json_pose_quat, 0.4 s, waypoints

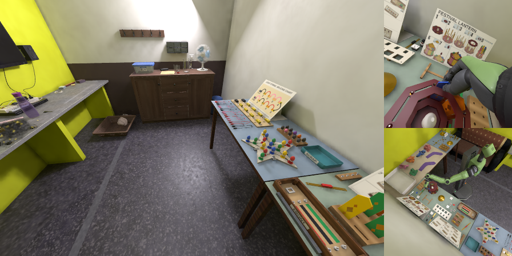R -228 -722 945, 19 0 -98, 19 -98 3, 0, tips 16 39 124, 25 52 126, 6 54 125, -10 44 56. Base. Camera 138 11 1415, 81 8 -58, 10 -99 0
{"arm": {"position": [-0.228, -0.722, 0.945], "rotation": [0.008, 0.991, 0.095, 0.094], "gripper": 0.000, "thumb": [0.016, 0.039, 0.124], "index": [0.025, 0.052, 0.126], "middle": [0.006, 0.054, 0.125], "ring": [-0.010, 0.044, 0.056]}, "base": [0.000, 0.000, 0.000]}

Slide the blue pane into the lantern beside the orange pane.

{"arm": {"position": [-0.228, -0.723, 0.938], "rotation": [0.005, 0.991, 0.097, 0.098], "thumb": [0.018, 0.055, 0.119], "index": [0.022, 0.043, 0.123], "middle": [0.006, 0.047, 0.122], "ring": [-0.010, 0.043, 0.056]}, "base": [0.000, 0.000, 0.001]}
